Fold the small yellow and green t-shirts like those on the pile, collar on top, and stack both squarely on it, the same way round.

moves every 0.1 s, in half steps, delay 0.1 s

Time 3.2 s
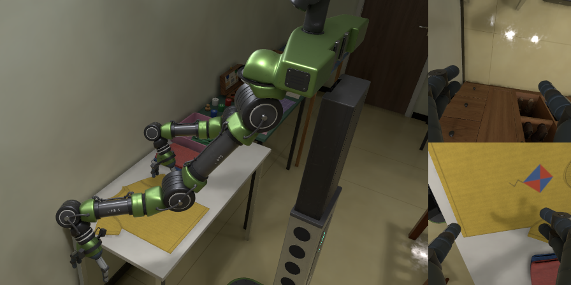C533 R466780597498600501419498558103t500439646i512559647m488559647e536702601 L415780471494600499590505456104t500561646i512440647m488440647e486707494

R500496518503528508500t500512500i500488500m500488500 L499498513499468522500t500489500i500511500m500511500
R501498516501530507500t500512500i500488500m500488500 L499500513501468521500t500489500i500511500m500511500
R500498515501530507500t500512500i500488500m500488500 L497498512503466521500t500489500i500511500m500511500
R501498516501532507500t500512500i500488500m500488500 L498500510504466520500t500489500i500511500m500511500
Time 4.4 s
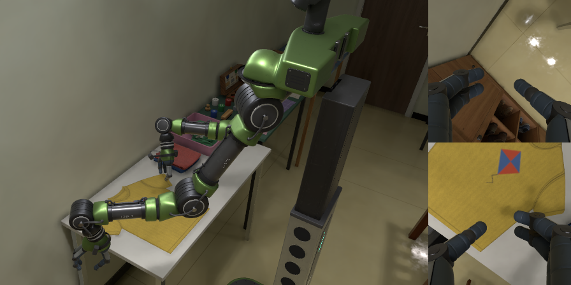C533 R464779605491599505464492593031t500476644i512525645m488525645e548710605 L412780476469595494594531515036t500526644i512473646m488473646e497713494

R499498517496538503500t500494502i500503502m500503502 L500496509512464503500t500503502i500499501m500499501
R499498517496538503500i500502501m500502501 L500496509513464501500t500503501
R499498517496538503500 L500498509513464501500
R499500517496538503500 L498498510514462502500
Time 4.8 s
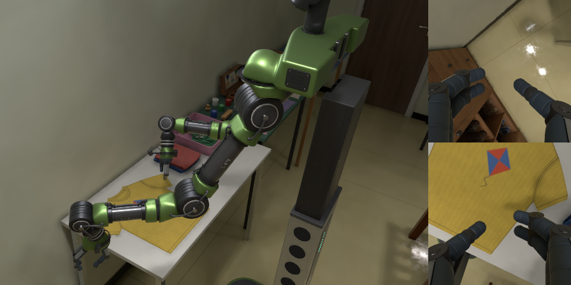C533 R463779608491599505485493599038t500472645i512527647m488527647e550711607 L411780477469595494588531537039t500528646i512472647m488472647e497713493

R500500515496538503500 L498498510513462501500
R498498514496540503500 L498498510513462501500
R498498514495540502500 L500496509513464501500
R500498515495538502500 L500496509513464501500
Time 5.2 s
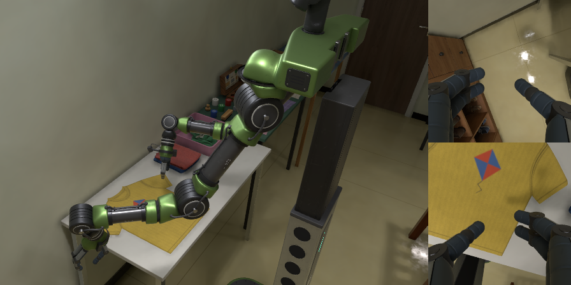C533 R463779610491599505508496600039t500471646i512528647m488528647e553713607 L410780479470595494577528557040t500529646i512472647m488472647e497713493

R500498515495538502500 L500496509513464500500
R499498517497538501500 L500496509512462499500
R497500516497540501500 L500498509512462499500
R498500514497540501500 L498498508512462499500
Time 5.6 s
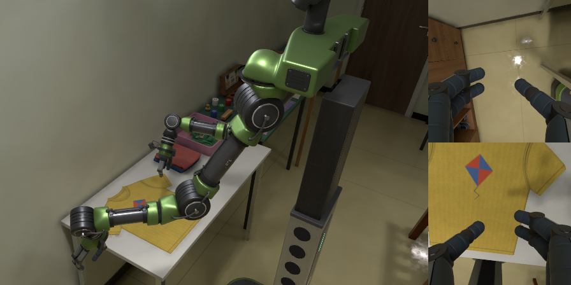C533 R462779613492600504531498595039t500471646i512528647m488528647e556714608 L410780480472596494563523575040t500529646i512472647m488472647e498714492

R498500514496540500500 L500496509512464497500
R498498514496538500500 L500496509512464497500
R498498514496538500500 L500496509511464496500
R498498514497538501500 L500496509511464496500
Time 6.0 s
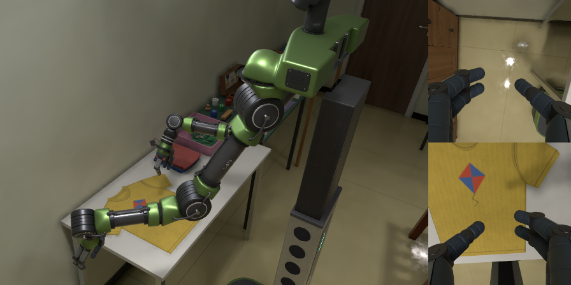C533 R461779615493600504552500586039t500471646i512528647m488528647e558715608 L409780482475597495545516588040t500529646i512472647m488472647e499714492

R498498514497540501500 L501496507511464494500
R498498514496540500500 L501496507510462493500
R498498514496540500500 L501496507511462492500
R496498514496538498500 L500496509511462492500
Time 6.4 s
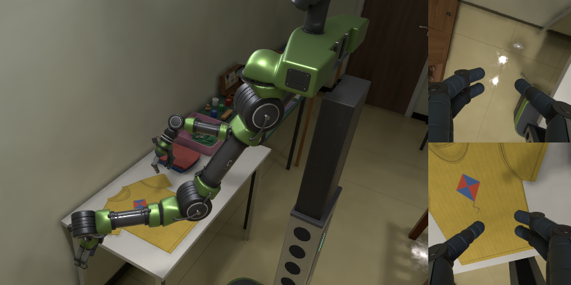C533 R460779617494600503570502571039t500471646i512528647m488528647e560716608 L409780483479598496526510596040t500529646i512472647m488472647e499714491

R496498514496538498500 L501496507509464491500
R497498512496538498500 L501496507509464491500
R499498513496538498500 L501496507507464490500
R499498513496538498500 L503496508508464488500
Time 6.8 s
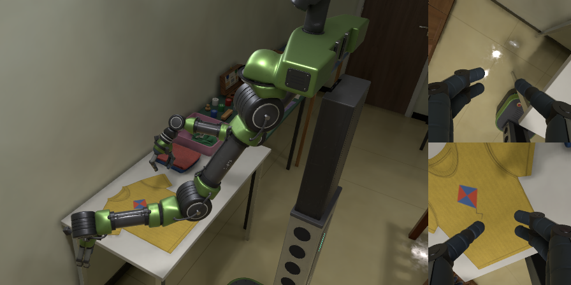C533 R459779619496600502584503554039t500471646i512528647m488528647e560716607 L409780484486599497505503600040t500529646i512472647m488472647e499714491

R497498512497538496500 L503496508506464487500
R497498512497538496500 L502496505506464487500
R498498510499534497500 L502496505504466486500
R498498508499530497500 L502496505503470488500
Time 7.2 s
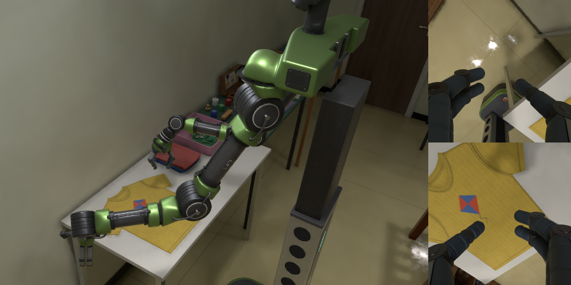C533 R458779621498600501594502534039t500471646i512528647m488528647e560716607 L409779485494600499484500599040t500529646i512472647m488472647e499714491

R499498506499524497500 L503496504502478490500
R499498506499518497500 L503496504503484495500
L504496502502490496500
hold
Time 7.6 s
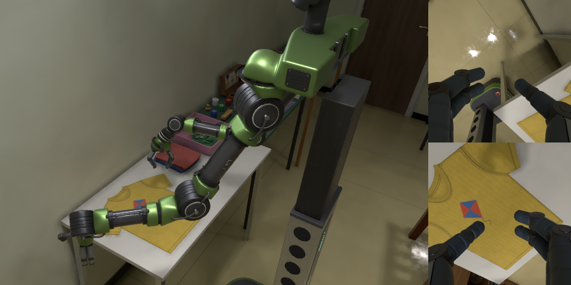C533 R458779622500600500598500521039t500471646i512528647m488528647e560716607 L409779486499600500471500596040t500529646i512472647m488472647e498713491

hold
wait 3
R506498501 L504496500
hold
R506498501 L504496500
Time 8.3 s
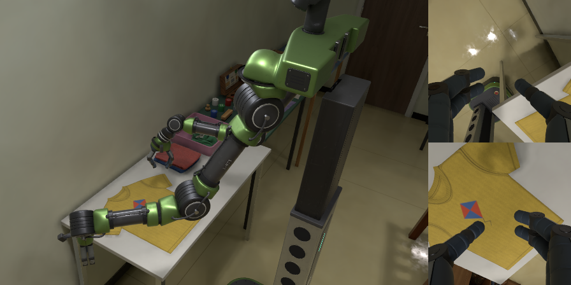C533 R458779622500600500598500520039t500471646i512528647m488528647e559716607 L409779486500600500470500595040t500529646i512472647m488472647e498713491

hold
hold
hold
B503500500
B511500501
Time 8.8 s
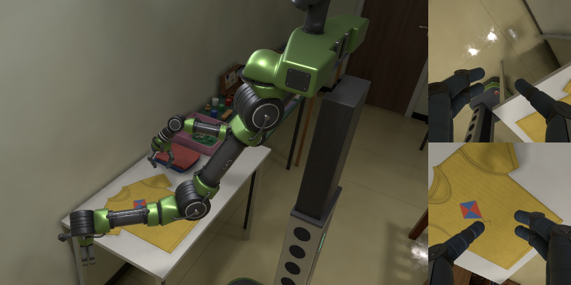C533 R458779623500600500598500520039t500471646i512528647m488528647e560716607 L409779486500600500470500595040t500529646i512472647m488472647e498714491

B523499501
B534499501
B541499501
B544499502
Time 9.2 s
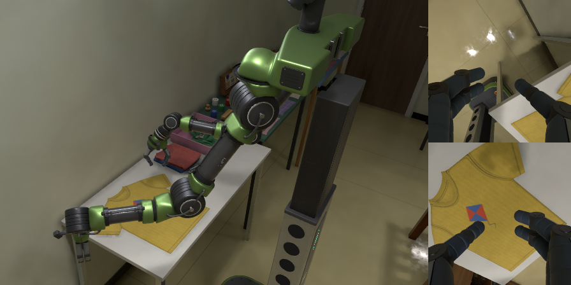C533 R451778626500600500598500520039t500471646i512528647m488528647e552716612 L403778489499600501469499595040t500529646i512472647m488472647e490713496

B544499502
B539499502
B531499501
B520499500
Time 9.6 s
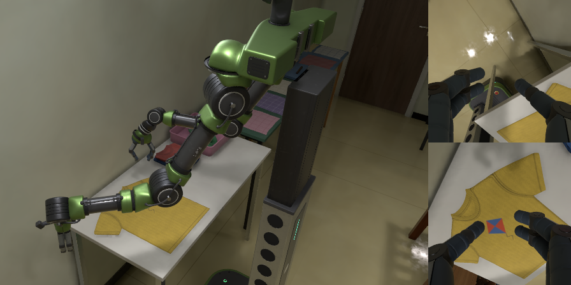C533 R433780637500600500598500521039t500471646i512528647m488528647e536716622 L385779500500600500469500595040t500529646i512472647m488472647e475713506

B508500500
hold
hold
hold
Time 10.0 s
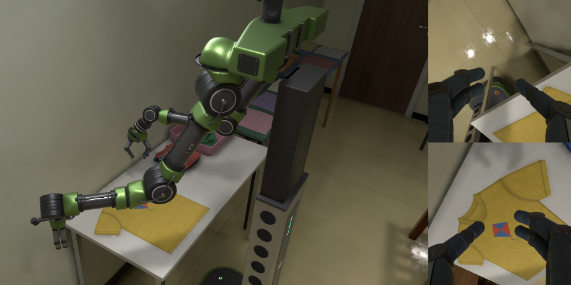C533 R429779639500600500598500521039t500471646i512528647m488528647e532717624 L382779502500600500469500595040t500529646i512472647m488472647e471714508

hold
hold
hold
hold
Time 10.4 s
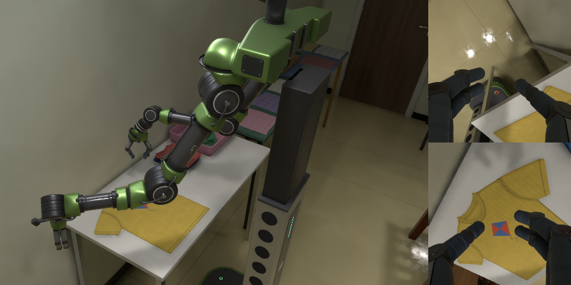C533 R429779639500600500598500521039t500471646i512528647m488528647e531716624 L382779502500600500469500595040t500529646i512472647m488472647e470713508

hold
hold
hold
hold
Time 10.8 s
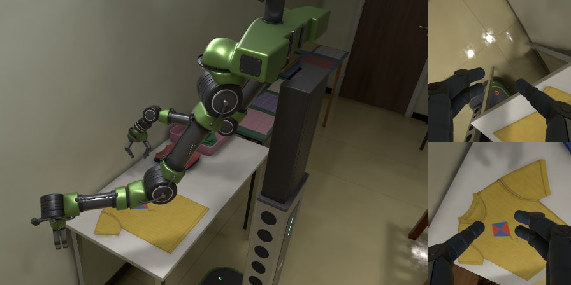C533 R429779639500600500598500521039t500471646i512528647m488528647e531716624 L382779502500600500469500595040t500529646i512472647m488472647e471714508

hold
R503498504 L503496512
R504494502500502500500 L507492523500498500500
R505490503 L514490542
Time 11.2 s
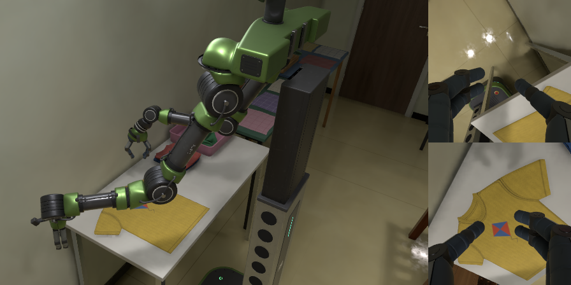C533 R429779639500600500598500521039t500471646i512528647m488528647e531716624 L382779502500600500469500595040t500529646i512472647m488472647e471714508

R506486505500504500500 L516486556500496500500
R507484508500504500500 L519484573500496500500
R507482508500506500500 L519482582500494500500
R507482508 L520482589500494500500
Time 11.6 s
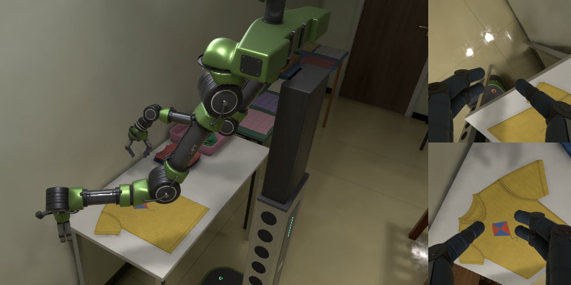C533 R430777640500600500598500519039t500471646i512528647m488528647e532716624 L384777510500600500467500594040t500529646i512472647m488472647e474716512

R507482508500506500500 L520480591500494500500
R507480508500506500500 L521480592500494500500
R507480508500506500500 L521480592502494501500
R507480508500506500500 L523480592502494501500
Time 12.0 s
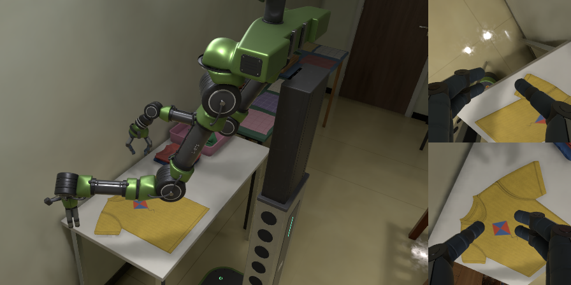C533 R430775641500600500599500516039t500471646i512528647m488528647e532717624 L386774525500600500464501593040t500529646i512472647m488472647e479718517

R507480510500506500500 L521480592502494501500
R507480510500506500500 L521480592500494500500
R507480510 L520480591500494500500
R507480508500506500500 L521480592500494500500
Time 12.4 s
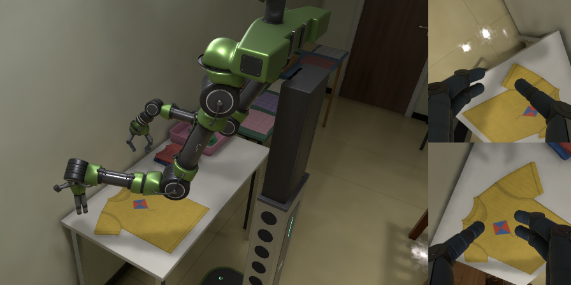C533 R431771642500600500599500513039t500471646i512528647m488528647e533717625 L390771541500600500460500592040t500529646i512472647m488472647e483720522

R507482508 L521480592500494500500
R507482508500506500500 L521480592502494501500
R507480510499506502500 L521480592502494501500
R507480510500506500500 L522480590500494500500
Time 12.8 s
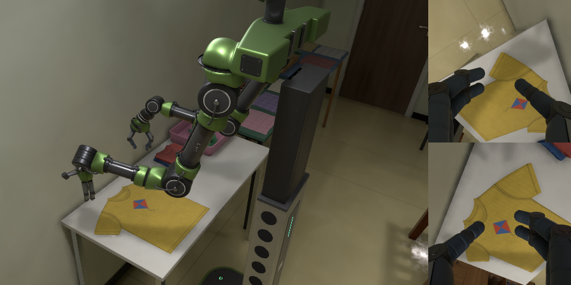C533 R432768644500600500600500510039t500471646i512528647m488528647e533717625 L392768556500600500457500590040t500529646i512472647m488472647e485720526

R507480508500506500500 L522480590500494500500
R506480507500506500500 L520480591500494500500
R506480507 L520480591502494501500
R506482507500504500500 L518482584502494501500
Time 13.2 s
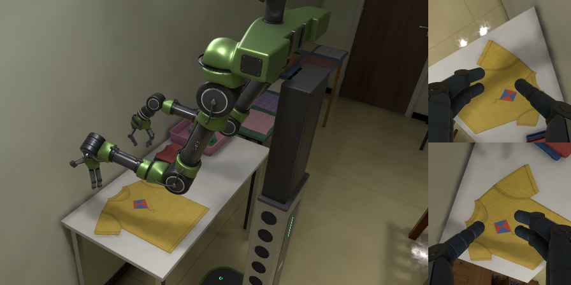C533 R432765645500600500600500506039t500471646i512528647m488528647e534717625 L396765571500600500454501589040t500529646i512472647m488472647e486720530

R506484507500504500500 L518484575
R505486504500504500500 L515486558500496500500
L511490543
R504494502500502500500 L508492526
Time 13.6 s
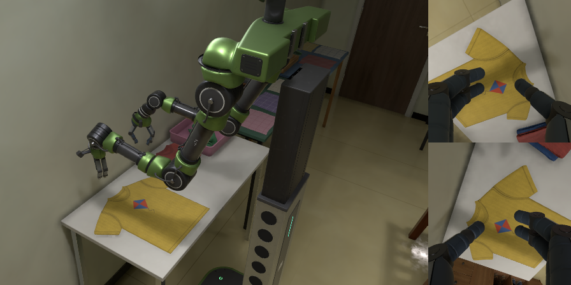C533 R433763646500600500600500504039t500471646i512528647m488528647e534717625 L398763584500600500451500587040t500529646i512472647m488472647e485719534

hold
hold
hold
L503500499
R503504499 L503504499
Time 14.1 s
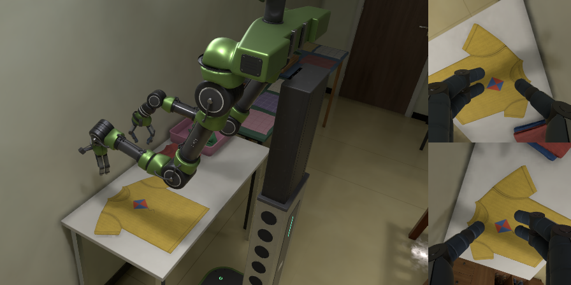C533 R433762647500600500600500503039t500471646i512528647m488528647e534717625 L399762588500600500451500587040t500529646i512472647m488472647e484719535

R503514499e497514501 L503514499e497514501
R503526499e497528501 L503526499e497530501
R503540499e497544501 L503540499e497544501
R500550500e497550501 L503552499e497550501
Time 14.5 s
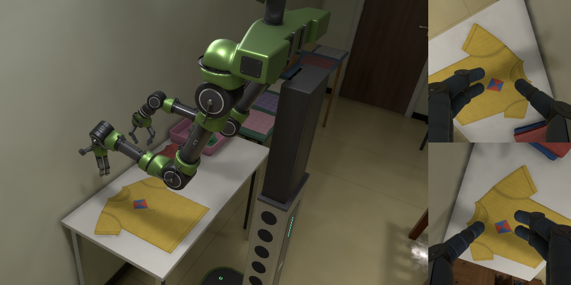C533 R433764647500600500600500503039t500471646i512528647m488528647e534719625 L399764588500600500451500587040t500529646i512472647m488472647e485721535

R500562500e497552501 L502562501e500554500
R502562501e497554501 L502564501e500554500
R503558499e499554502 L503558499e499554502
R503554499e499554502 L503554499e497554501
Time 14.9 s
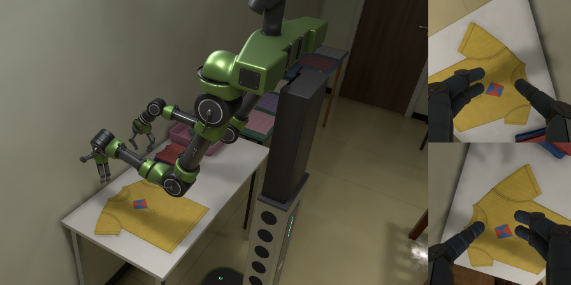C533 R433774647500600500600500503039t500471646i512528647m488528647e534728625 L399774588500600500451500587040t500529646i512472647m488472647e485730535

R503552499e497554501 L503552499e497554501
R503554499e497554501 L503552499e497554501
R502554501e497554501 L503554499e497554501
R502556501e497554501 L502554501e497554501
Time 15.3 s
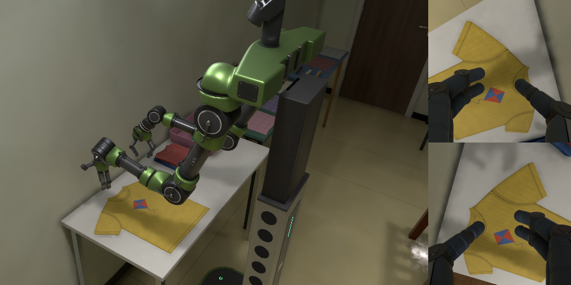C533 R433784647500600500600500503039t500471646i512528647m488528647e534737625 L399784588500600500451500587040t500529646i512472647m488472647e485739535

R502554501e497554501 L502554501e497554501
R503554499e497554501 L502554501e497554501
R503552499e497554501 L503552499e497554501
R503552499e497554501 L503552499e497554501
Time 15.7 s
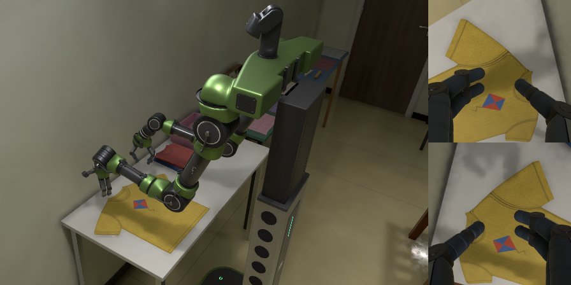C533 R433793647500600500600500503039t500471646i512528647m488528647e534747625 L399793588500600500451500587040t500529646i512472647m488472647e485749535

R503552499e497554501 L503552499e497554501
R503552499e497554501 L503552499e497554501
R502552501e497554501 L501552498e497554501
R502554501e497554501 L500552500e497554501
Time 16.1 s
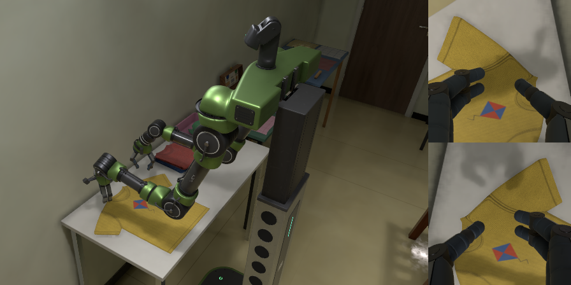C533 R433802647500600500600500503039t500471646i512528647m488528647e534756625 L399802588500600500451500587040t500529646i512472647m488472647e485758535

R502550501e497554501 L502550501e497554501
R503542499e497554501 L502542501e497554501
R503530499e497542501 L503530499e497542501
Re497526501 L503516499e497526501
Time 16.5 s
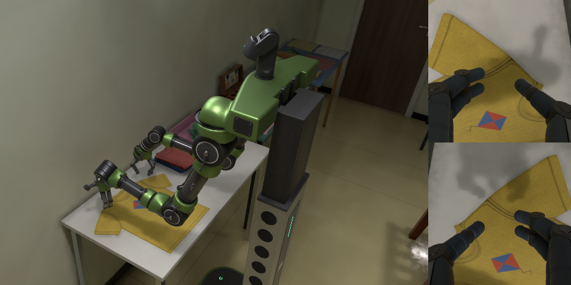C533 R433811647500600500600500503039t500471646i512528647m488528647e534765625 L399811588500600500451500587040t500529646i512472647m488472647e485767535

hold
hold
hold
R502508501 L500508500
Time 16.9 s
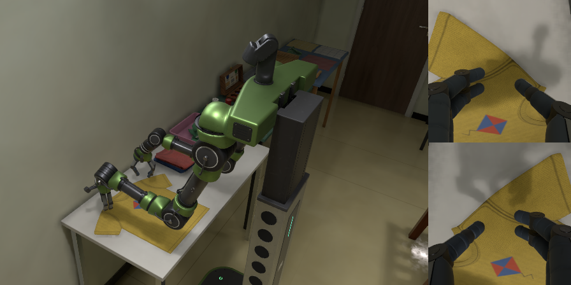C533 R433813647500600500600500503039t500471646i512528647m488528647e534769625 L399813588500600500451500587040t500529646i512472647m488472647e484771535

R500516500 L500516500
R499528502 L497526501
R499536502 L497534501
R501542503 L497542501
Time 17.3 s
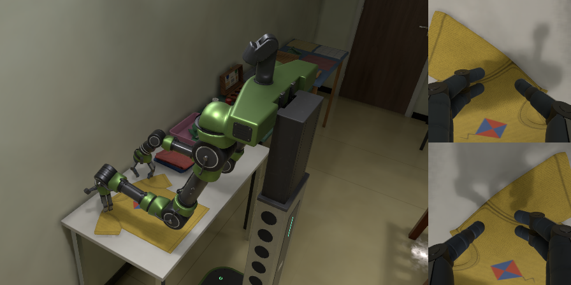C533 R433816647500600500600500503039t500471646i512528647m488528647e534769625 L398816588500600500451500587040t500529646i512472647m488472647e484770535

R501542503 L496542503
R501536503 L497536501
R499528502 L499528502
R500516500 L500516500501498503500
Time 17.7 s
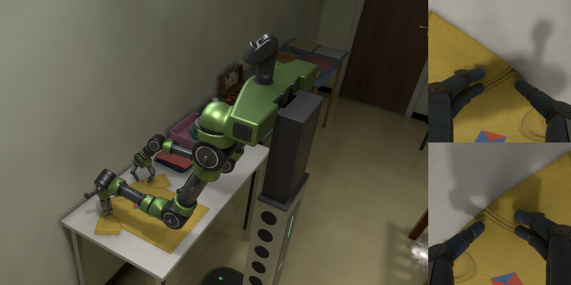C533 R433823647500600500600500503039t500471646i512528647m488528647e534769625 L398823588500600500451500587040t500529646i512472647m488472647e484770535

hold
hold
L502498501500500500500
hold
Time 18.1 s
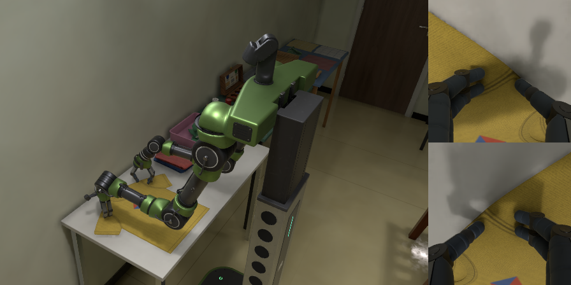C533 R432824647500600500600500503039t500471646i512528647m488528647e534769625 L398824588500600500450500587040t500529646i512472647m488472647e485771535

hold
R502500501 L502500501
R502502501 L503502499
R503506499 L503504499
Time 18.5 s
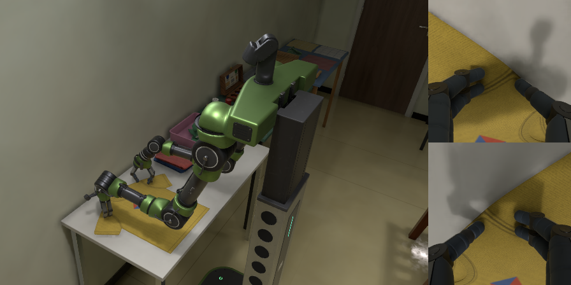C533 R432825647500600500600500503039t500471646i512528647m488528647e534769625 L397825588500600500450500587040t500529646i512472647m488472647e484770535

R503506499 L503506499
R503508499 L502508501
R502508501 L502508501
L503508499
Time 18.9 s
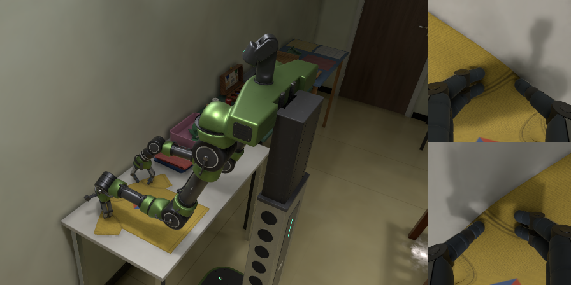C533 R432825647500600500600500503039t500471646i512528646m488528647e534769625 L397825588500600500450500587040t500529646i512472647m488472647e484770535

hold
hold
Ri500501500m500501500
R503506499 Li500499500m500499500
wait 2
Ri500500501
Rt500504500i500497501m500497501 Lt500496500i500503500m500503500
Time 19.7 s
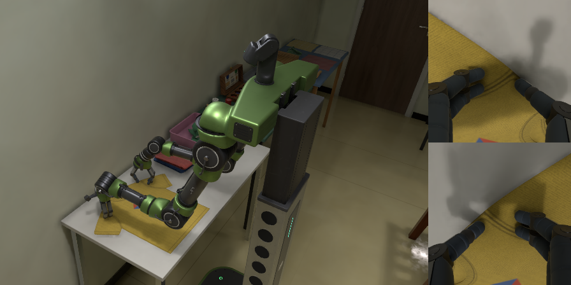C533 R432825647500600500600500503039t500471645i512528646m488528646e533768626 L397826588500600500450500587040t500529645i512472646m488472646e484770535

Rt500505500i500496500m500496500 Lt500495500i500504500m500504500
Rt500505500i500495500m500495500 Lt500495500i500504500
Rt500505500i500495500m500495500 L502504501t500495500i500504500m500504500
Rt500505500i500496500m500495500 Lt500495500i500504500m500504500
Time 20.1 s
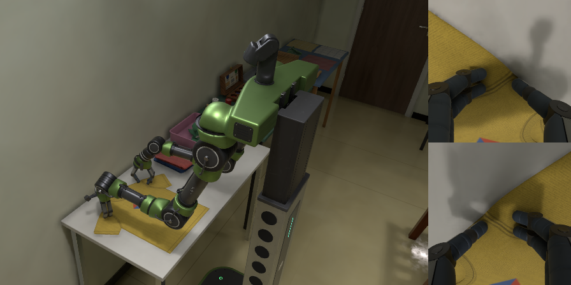C533 R432825647500600500600500503031t500476645i512524646m488525646e533768625 L397826588500600500450500587032t500525645i512475646m488475646e484770535

Rt500505500i500496500m500496500 L503506499t500495500i500504500
R504504500t500505500i500496500m500496500 Lt500495500i500504501m500504501
Rt500505500i500496500m500496500 Lt500495500i500504501
Rt500505500i500496500m500496500 Lt500495500i500504500m500504500
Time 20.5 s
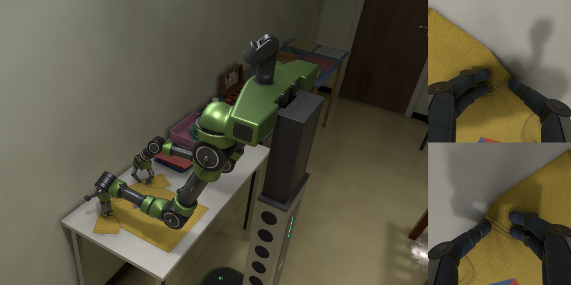C533 R432825647500600500600500503021t500481645i512520646m488520646e534769625 L397826588500600500450500587023t500519645i512479646m488479646e484770535

R502506501t500505500i500496500m500496500 L503506499t500495500i500505500m500505500
Rt500505500i500496500m500496500 Lt500495500i500505500
Rt500505500i500496500m500496500 Lt500495500m500504500
Rt500505500m500496500 Lt500495500i500504500m500504500
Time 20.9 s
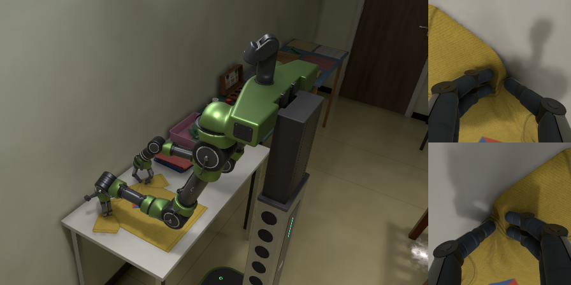C533 R432825647500600500600500503011t500487645i512515646m488515646e534769625 L397826588500600500450500587012t500514646i512485646m488484646e484770535

Rt500505500i500496500m500496500 Lt500495500i500504500m500504500
Rt500505500m500496500 Lt500495500i500504501m500504501
Rt500505500i500496500m500496500 Lt500495500i500504501m500504501
Rt500505500m500496500 Lt500494500i500505500m500504500
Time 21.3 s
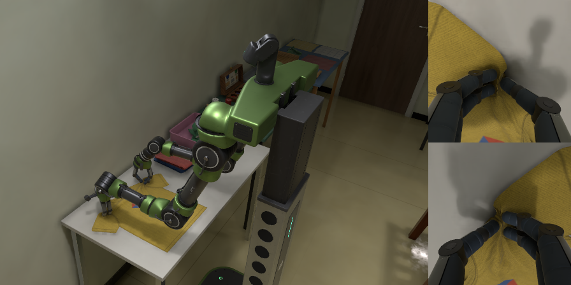C533 R432825647500600500600500503002t500492646i512512646m488511646e533768626 L397826588500600500450500587003t500509646i512489647m488488647e484770535

R504506500t500499500i500496500m500496500 Lt500494500i500506500m500505500
R504506500t500499499i500496500m500495500 Lt500499499i500506500m500506500
Ri500495500m500495500 L502506496i500507499
Rt500501500i500495500m500494500 Lt500495498i500503499m500503499
Rt500501500i500495500m500494500 Lt500485494i500508496m500508496
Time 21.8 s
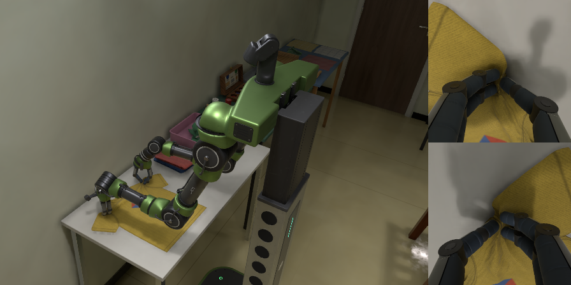C533 R433825647500600500600500503001t500490646i512509647m488508647e534769625 L398825588500600500450500587001t500509647i512493648m488491648e484770535

Rt500501500i500494500m500494500 Lt500477489i500514493m500514493
R502506501i500494499m500498499 Lt500473484i500519489m500519490
Rt500506498i500496498m500495498 Li500520490
Rt500516493i500490495m500488495
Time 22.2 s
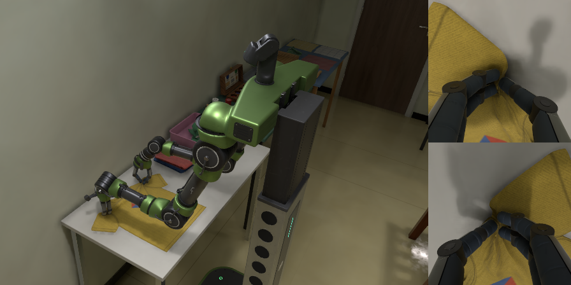C533 R432825647500600500600500503000t500488647i512505647m488505647e534768626 L397825588500600500450500587000t500507646i512492647m488491647e484770535

R503504499t500523488i500484491m500482491
Rt500526486i500481490m500480489
R504506500t500525486
hold
hold
hold
L503506499
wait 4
R502508501
hold
R504506500
hold
hold
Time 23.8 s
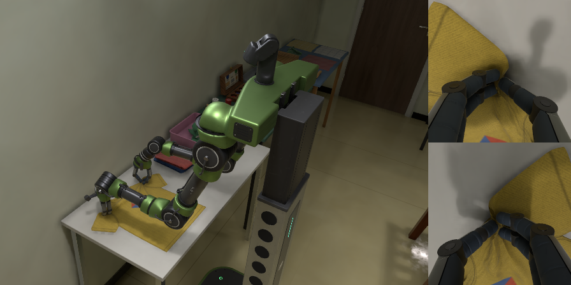C533 R432825647500600500600500503000t500490646i512504646m488505647e533768626 L397825588500600500450500587000t500507646i512492647m488491647e484770535

hold
Lt500475486
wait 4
R502498501502500501500 L503496499
R502488501 L501486498
R501472503 L500470500502500501500
R498456504501500503500 L499454502
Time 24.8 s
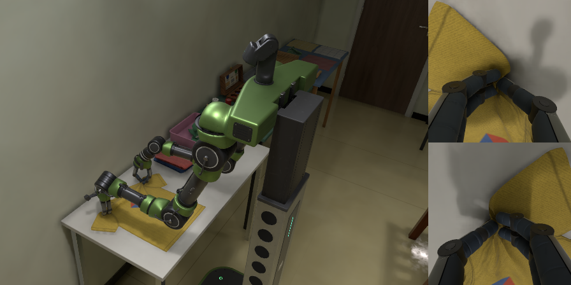C533 R432824647500600500600500503000t500490646i512504646m488504647e534769625 L397825588500600500450500587000t500505645i512493647m488492646e484770535

R497440505503500504500 L500440504503500504500
R499432506503500504500 L500430504502502505500
R498428508503500504500 L499426506
R498428508503500504500 L497426507502500505500
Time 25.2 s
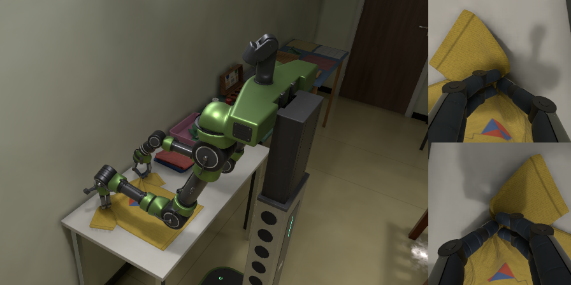C533 R432815648498600501600502503000t500491645i512504646m488504647e534769625 L397815589498600501451498587000t500505645i512493647m488492646e484770535

R496426509504500506500 L497426507503500504500
R496426509504500506500 L498426508504500506500
R498426510504500506500 L499424511504502506500
R499426511504500506500 L499424511504502506500
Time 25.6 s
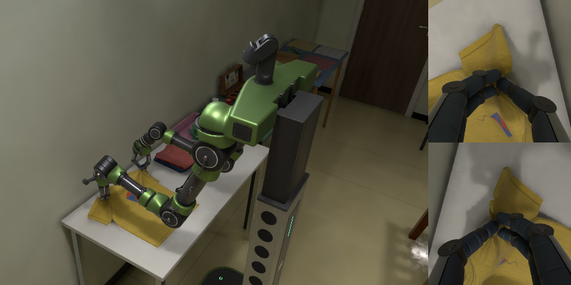C533 R431803650494600503600505503000t500491645i512504646m488504647e533768626 L396802591495600503451495587000t500505645i512493647m488492646e483770536

R499426511504500506500 L499424511504502506500
R499426513504500506500 L499426511504500506500
R499426513506500507500 L499426511504500506500
R499426513505500509500 L499426513505500509500
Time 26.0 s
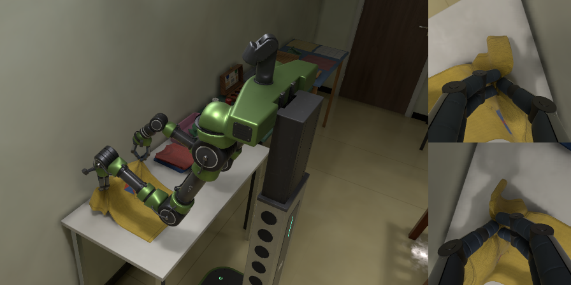C533 R430790652491599506600509503000t500491645i512504646m488504647e531767627 L396790593491599505452491587000t500505645i512493647m488492646e481769537

R500426513505500509500 L500426513505500509500
R500426513505500509500 L500426513505500509500
R500426515507500510500 L500426513505502509500
R500428515507500510500 L500426515507502510500
